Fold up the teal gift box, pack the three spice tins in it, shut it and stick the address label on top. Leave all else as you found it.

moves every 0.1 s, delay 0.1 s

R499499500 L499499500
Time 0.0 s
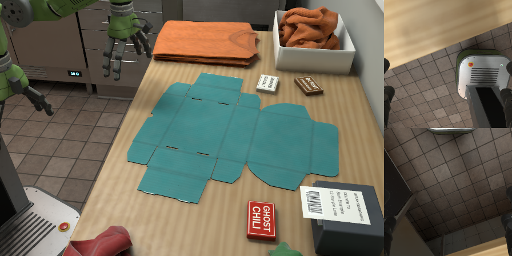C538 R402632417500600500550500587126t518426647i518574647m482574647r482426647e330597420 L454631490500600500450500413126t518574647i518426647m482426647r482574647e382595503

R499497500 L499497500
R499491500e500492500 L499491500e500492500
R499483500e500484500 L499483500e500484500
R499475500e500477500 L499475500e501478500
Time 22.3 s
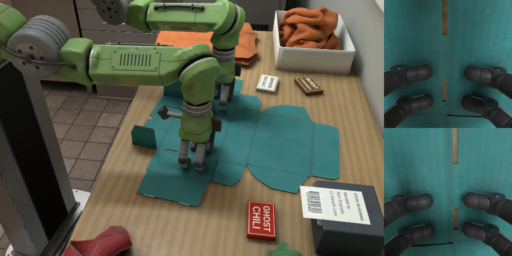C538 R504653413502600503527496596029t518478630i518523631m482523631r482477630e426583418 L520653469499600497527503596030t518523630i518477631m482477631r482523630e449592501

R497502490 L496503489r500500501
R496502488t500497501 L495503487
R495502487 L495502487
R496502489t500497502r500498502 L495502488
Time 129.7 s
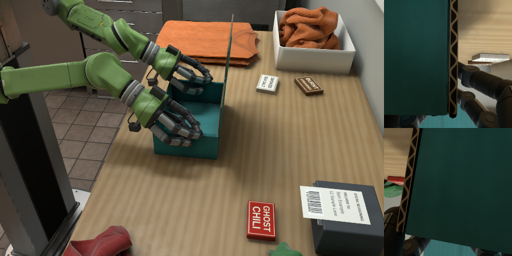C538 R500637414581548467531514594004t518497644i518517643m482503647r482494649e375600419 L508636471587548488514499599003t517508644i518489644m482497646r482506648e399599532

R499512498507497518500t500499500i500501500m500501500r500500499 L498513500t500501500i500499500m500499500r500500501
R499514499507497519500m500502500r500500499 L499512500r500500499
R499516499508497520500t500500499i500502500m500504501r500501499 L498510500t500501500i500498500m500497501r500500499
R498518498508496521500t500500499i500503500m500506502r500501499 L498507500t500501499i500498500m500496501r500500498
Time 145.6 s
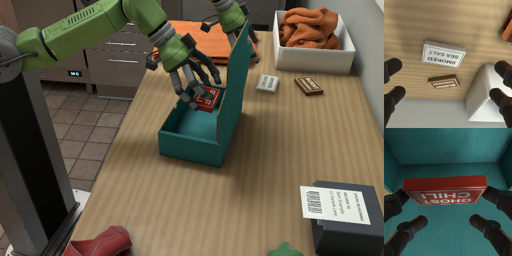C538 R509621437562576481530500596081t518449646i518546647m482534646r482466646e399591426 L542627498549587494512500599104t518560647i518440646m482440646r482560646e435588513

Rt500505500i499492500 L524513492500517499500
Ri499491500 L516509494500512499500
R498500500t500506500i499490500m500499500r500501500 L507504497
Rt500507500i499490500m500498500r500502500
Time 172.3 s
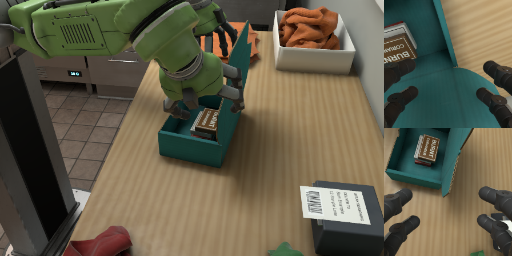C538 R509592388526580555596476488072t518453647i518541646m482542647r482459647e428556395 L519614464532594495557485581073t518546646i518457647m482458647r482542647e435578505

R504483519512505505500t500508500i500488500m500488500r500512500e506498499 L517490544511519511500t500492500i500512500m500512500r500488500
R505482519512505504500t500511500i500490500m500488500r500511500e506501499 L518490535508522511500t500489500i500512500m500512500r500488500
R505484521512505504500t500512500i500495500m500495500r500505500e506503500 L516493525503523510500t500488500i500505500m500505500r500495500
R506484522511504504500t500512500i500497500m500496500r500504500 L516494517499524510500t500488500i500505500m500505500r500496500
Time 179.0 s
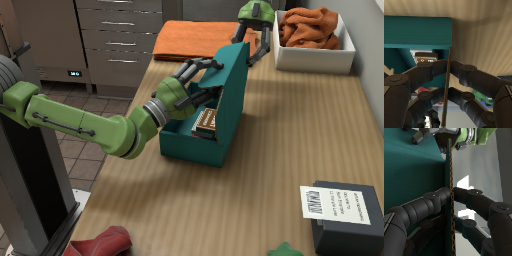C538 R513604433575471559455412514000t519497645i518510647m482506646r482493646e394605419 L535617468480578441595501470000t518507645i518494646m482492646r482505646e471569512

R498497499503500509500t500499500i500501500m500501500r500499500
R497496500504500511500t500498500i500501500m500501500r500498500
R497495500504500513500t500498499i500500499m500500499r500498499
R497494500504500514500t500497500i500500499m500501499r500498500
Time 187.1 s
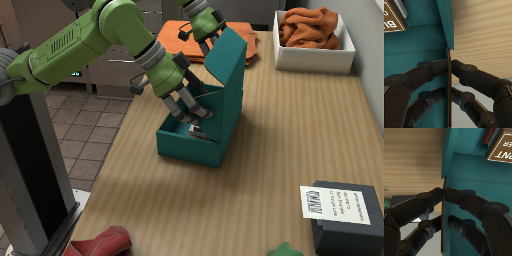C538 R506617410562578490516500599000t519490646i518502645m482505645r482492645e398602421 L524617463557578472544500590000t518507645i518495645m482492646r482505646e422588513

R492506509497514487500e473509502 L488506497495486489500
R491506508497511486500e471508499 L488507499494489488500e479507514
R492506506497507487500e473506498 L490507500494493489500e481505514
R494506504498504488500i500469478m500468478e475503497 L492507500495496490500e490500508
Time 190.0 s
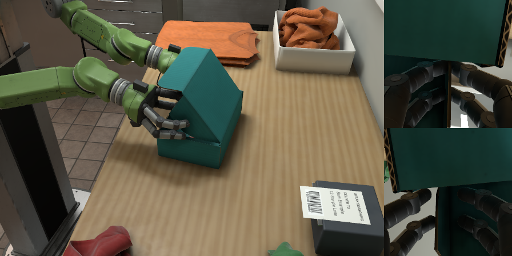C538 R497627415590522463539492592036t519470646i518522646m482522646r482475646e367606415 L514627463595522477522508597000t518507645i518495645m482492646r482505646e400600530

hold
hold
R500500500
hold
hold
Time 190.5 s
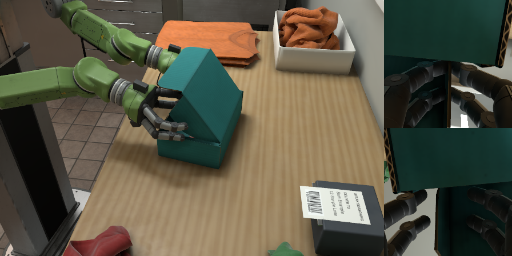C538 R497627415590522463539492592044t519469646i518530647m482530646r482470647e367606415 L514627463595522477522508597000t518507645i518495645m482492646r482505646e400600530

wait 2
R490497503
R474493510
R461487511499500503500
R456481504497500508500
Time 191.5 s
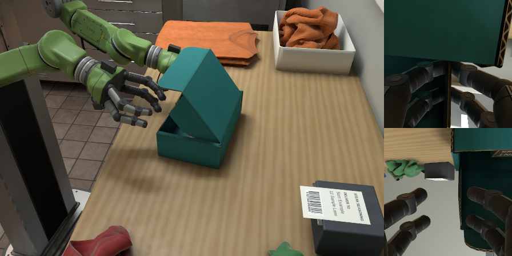C538 R477617414584538461540506592044t519469646i518530647m482530646r482470647e354599407 L514627463595522477522508597000t518507645i518495645m482492646r482505646e400600530

R490467482490493527500
R506468496489487524500e540508523
R521470509489481520500e556510519
R532473519491477518500e567509516
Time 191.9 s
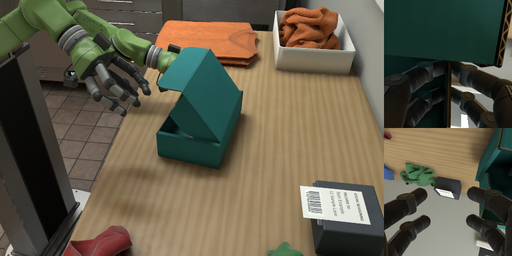C538 R472605407570560461524532592044t519469646i518530647m482530646r482470647e360599415 L514627463595522477522508597000t518507645i518495645m482492646r482505646e400600530

R537475524492475516500e571502514
R539476526492475515500e571494512 Le500504500
R536478526492475515500e565485510 Le500506500
R530482526493475516500
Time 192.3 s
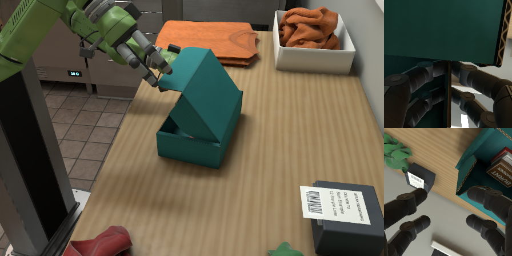C538 R486595416565572475484545588044t519469646i518530647m482530646r482470647e388600422 L514627463595523477522508597000t518507645i518495645m482492646r482505646e400599530

R523487524494476517500
R515496523495476518500
R509502522496477519500
R505505521496478520500
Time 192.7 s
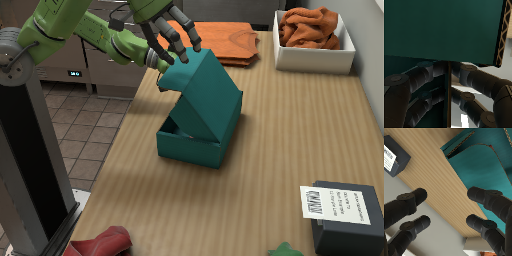C538 R496590427553584489445544571044t519469646i518530647m482530646r482470647e408591425 L514627463595523477522508597000t518507645i518495645m482492646r482505646e400601530

R504507521496478521500
R503508521496478521500
R502510520496480519500
R502514517497483515500
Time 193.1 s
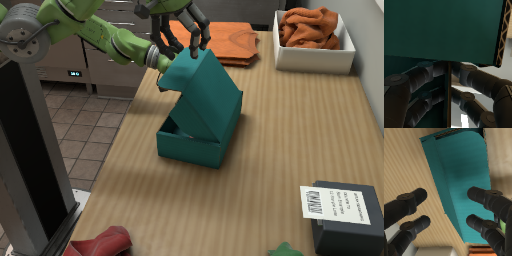C538 R497593435529596496416527546044t519469646i518530647m482530646r482470647e418578427 L514627463595523477522508597000t518507645i518495645m482492646r482505646e400601530

R501519512498488510500 Li500532478m500533481
R500522506499494505500
R499518501
R499509499
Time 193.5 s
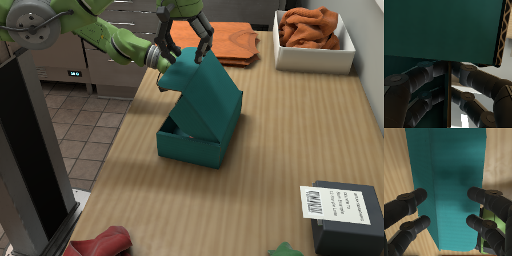C538 R497600441514599496406514530044t519469646i518530647m482530646r482470647e423575429 L514627463595523477522508597000t518507645i518495645m482492646r482504646e400601530

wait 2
Re492481499
hold
R500500500i500501500
R500501500
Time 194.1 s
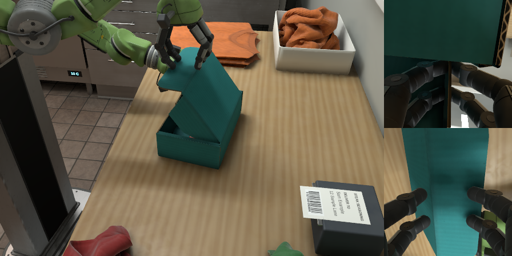C538 R497602440514599496406514530044t519469646i518530647m482530646r482470647e422577429 L514627463595522477522508597000t518507645i518495645m482492646r482504646e400601530

R500501500
hold
Re492480498
Re492480498
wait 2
L499500500500500500500
hold
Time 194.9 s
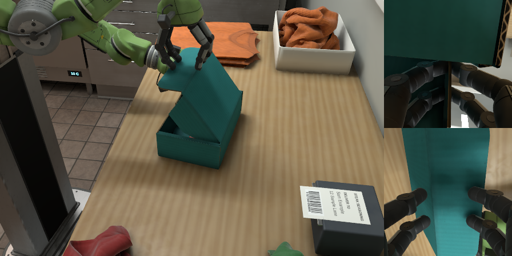C538 R498603440514599496406514530045t519469646i518530646m482530646r482470647e423577429 L514627463595522477522508597000t518507645i518495645m482492646r482504646e400601530

hold
hold
L499499500500500500500
Ri500499500
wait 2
Lt500477485i500530480m500531481r500467476
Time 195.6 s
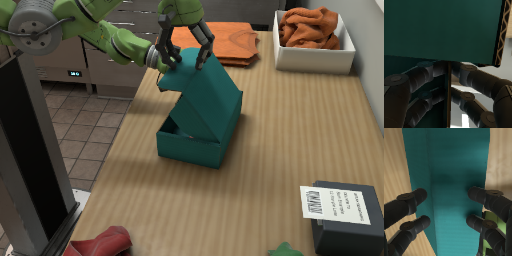C538 R498603441514599496406514530045t519469646i518530646m482530646r482470647e423577429 L514627463595522477522508597000t518507645i518495645m482492646r482505646e400601530

L499500500t500489494i500515492m500516493r500483491
Ri500500501 L500501500500499501500t500501500i500499500m500499500r500501500
R499499499 Lt500502500i500498500m500499500r500502500
L501502500t500502500i500498500m500498500r500502500
Li500498500r500502500
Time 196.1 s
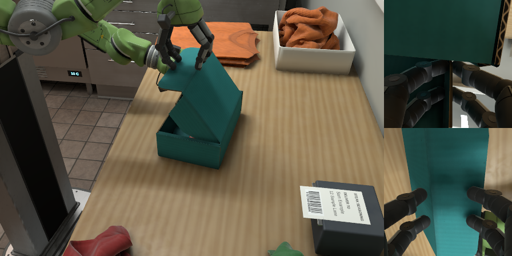C538 R498602440514599496406514530044t519469646i518530647m482530646r482470647e423577429 L514627463595523477521508597001t518510646i518493646m482490647r482507646e400600530

Lt500501500i500497500m500498500r500502500
Lt500509500i500490501m500491500r500511500
Lt501517500i500485501m500486500r500516500
Ri500501499 Lt501520500i500481501m500483500r500520500
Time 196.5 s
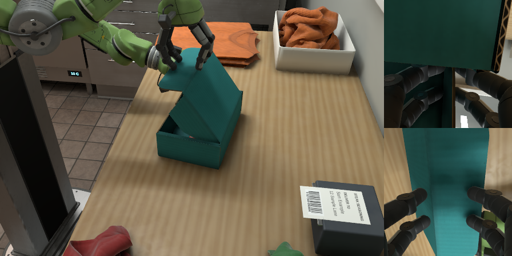C538 R498602440514599496406514530044t519469646i518530647m482530646r482470647e423577429 L515627463595523477521508597014t518517646i518486646m482484647r482513646e400601530

Lt500518500i500480500m500482500r500520500
R499500500 Lt500516500i500480500m500482500r500519500
L499499500t500516500i500481500m500482500r500519500
Lt500516500i500481500m500481500r500519500
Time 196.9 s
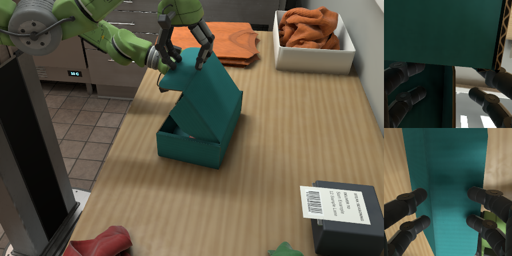C538 R498603440514599496406514530045t519469646i518530646m482530646r482470647e423577429 L514627463595523477521508597061t519540646i518463647m482463647r482537646e400601530

Lt500514500i500484500m500484500r500516500
Lt500508500
Lt500503500
Ri500501501m500500501
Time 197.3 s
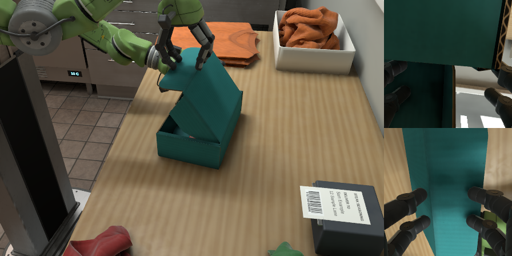C538 R498603440514599496406514530045t519469646i518530646m482530646r482470647e423577429 L514627463595523477521508597095t519556646i518445647m482445647r482555647e400601530

hold
hold
Rm500501500
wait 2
Ri500499500e499497500
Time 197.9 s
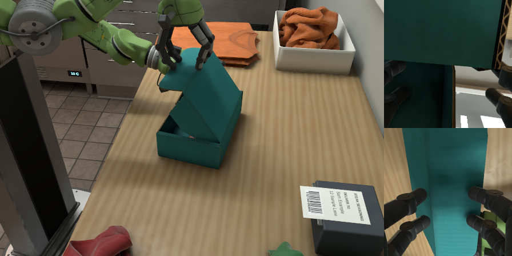C538 R498603440514599496406514530045t519469646i518531647m482530647r482470647e423577429 L514627463595523477521508597095t519556646i518444647m482445647r482555647e400601530

hold
hold
hold
L488497503
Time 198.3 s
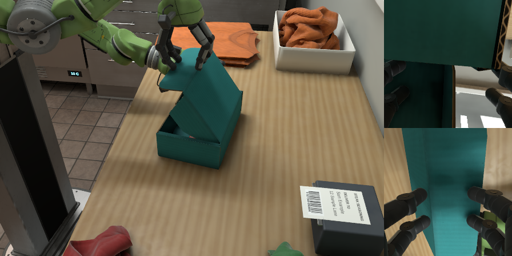C538 R498603440514599496406514530045t519469646i518530647m482530647r482470647e422576429 L514627463595523477521508597095t519556646i518444647m482445647r482555647e401600530

L471492507
L462488516501497501500
L466484527502493504500
R498501500 L480481538504488507500
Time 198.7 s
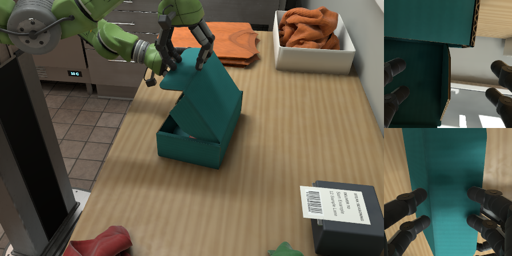C538 R498603440514599496406514530044t519469646i518530647m482531647r482470647e422576429 L504624467595525480519508598095t519556646i518444647m482445647r482555647e397597537

R497502500i500501499 L496480546506483510500
R497504500 L512481547507481514500
R496505500i500501500m500499500 L524483543506482517500
R495505500m500500499 L536489526503489518500
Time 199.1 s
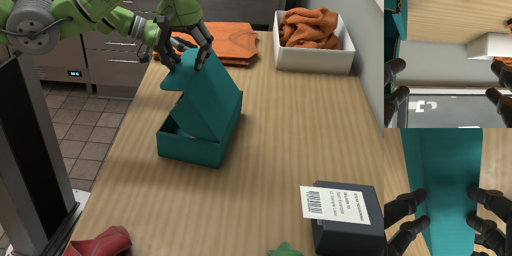C538 R497604441514599496406514530045t519469646i518530646m482530647r482470647e422577429 L503617486591541503496501600095t519556646i518444647m482444647r482555647e393593541

R495505500m500501500 L547498505499498517500
R495506500 L553504489497504517500
R496507501 L555506482496507516500
R497506501 L553506479496509518500
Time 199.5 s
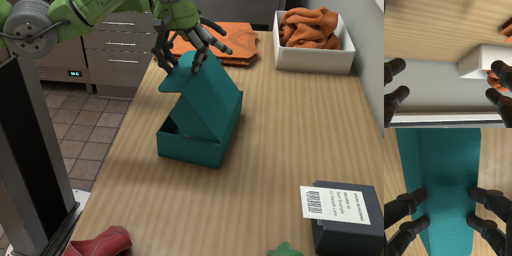C538 R495605441514599496406515530045t519469646i518531647m482530646r482470646e420579429 L522618488579561504494501600095t519556646i518444647m482444647r482555647e403594523

R498505500 L549507477498511522500
R498503500i500499500 L541506478502513525500
Rr500498501 L533505480505515526500
L525505481506515526500
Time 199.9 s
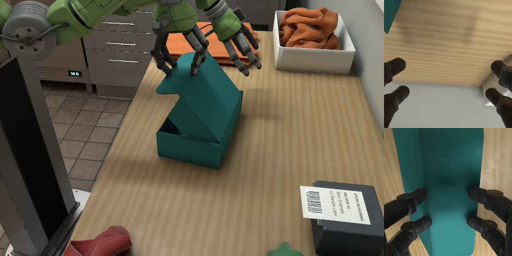C538 R495606441515599496406515530045t519469646i518530647m482530646r482472646e419580429 L541622479556583493509502600095t519556646i518444647m482444647r482555647e432590510

Rr500497501 L521506479505515526500
Rr500496502 L514511470503513525500
L505516459499510523500
Rr500496502 L495520452496506519500
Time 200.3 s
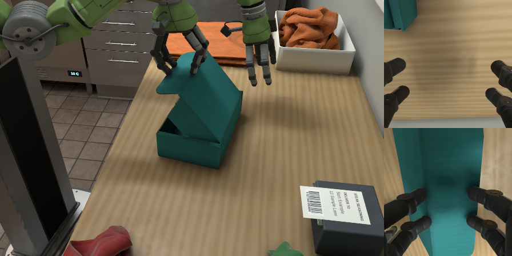C538 R495607441514599496406515530045t519469646i518530647m482530646r482470647e419580429 L548626468521597490528503596095t519556646i518444647m482444647r482555647e459576501

L489521452493503514500
L483520457494501509500
Rr500501499 L479516466496500505500e501504487
Rt500501501r500502499 L477513475497500503500
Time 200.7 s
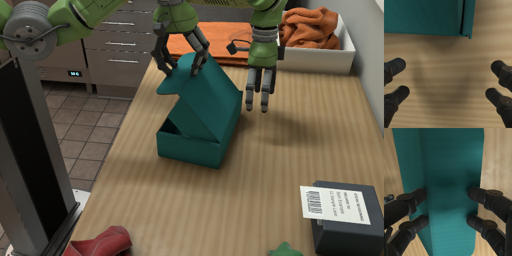C538 R495607441514599496406515530045t519469646i518530647m482530646r482467648e419580429 L543635450502598483531516594095t519556646i518444647m482444647r482555647e470568493

L477511481
Rr500503499 L483507487
hold
L498500499
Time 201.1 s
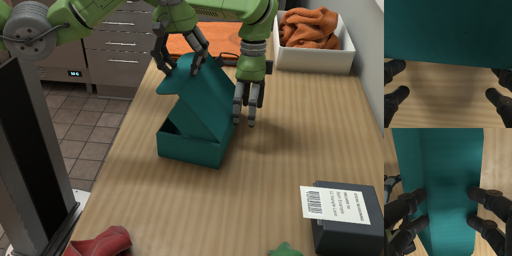C538 R495607441514599496406515530045t518469647i518530647m482530646r482469647e419580429 L535639442501598481530518594095t519556646i518444647m482444647r482555647e466572490

hold
hold
Rt500502499
Rr500502499
Rr500502500
R499500500
Rt500501500
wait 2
R498508499499500498500 L499499501
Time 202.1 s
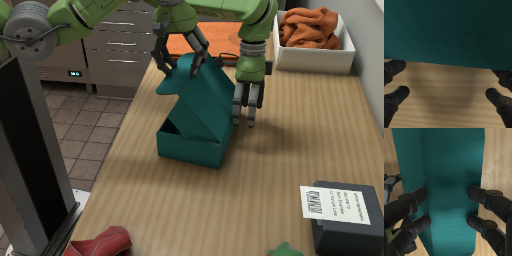C538 R495607441514599496406515530044t518470647i518530647m482530646r482471646e419580429 L535639442501598481530518594095t519556646i518444647m482444647r482555647e466572490

R497516499498500495500e488516499
R496520499497500491500r500500501
R497518500496500487500r500500501
R497518500495500485500t499500500r500501500
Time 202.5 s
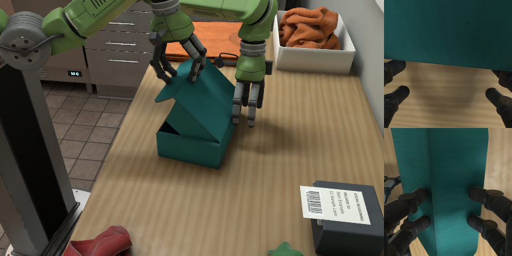C538 R494613441522597493407523529044t518471647i518531647m482531647r482470647e415585428 L535639443501598481530518594095t519556646i518444647m482444647r482555647e466572490

R498519500495500485500m500499500r500500499 L499500500
R499521499495500486500 L499500500
R500521499496500488500
R499521500496500488500t501500500
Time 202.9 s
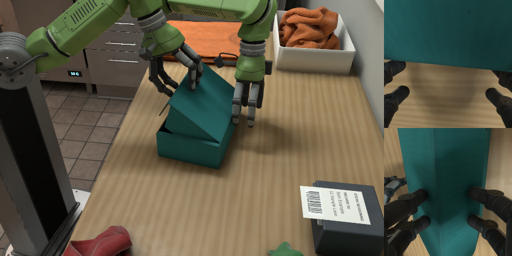C538 R494620441541590487414543527045t518470647i518531647m482531647r482470646e404596427 L535639442501598481530518594095t519556646i518444647m482444647r482555647e466572490

R498520500496500487500i500498500m500498500
R495516501495500487500t501500500
R494511501496500488500
R496509501i500498500m500497500r500502500
